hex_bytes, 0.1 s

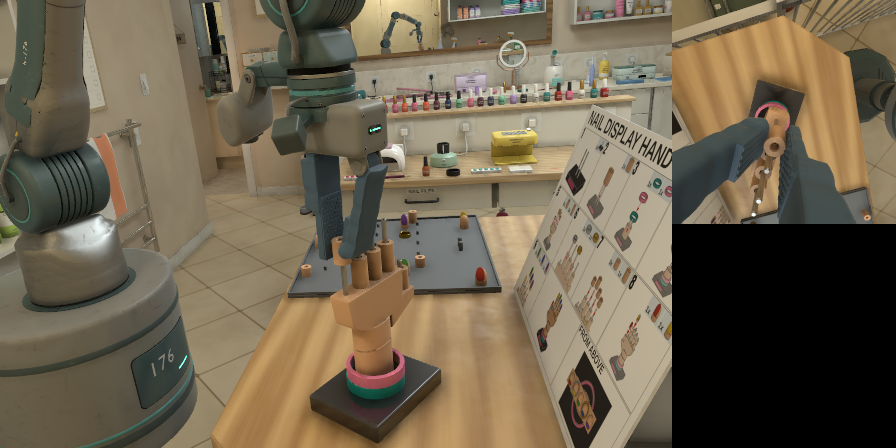R -20 204 526, -2 100 2, -75 -2 66, 16. Camera 1291, -3 33 95, 100 10 0

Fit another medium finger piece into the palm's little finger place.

8007FC87F800800800FFC
